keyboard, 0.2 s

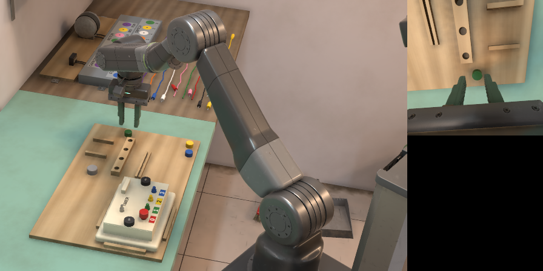R -126 1042 1593, 0 100 -1, -98 1 17, 33. Base. Camera 1107, 5 56 83, 100 -8 0

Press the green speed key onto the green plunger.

> a2 f1 w7
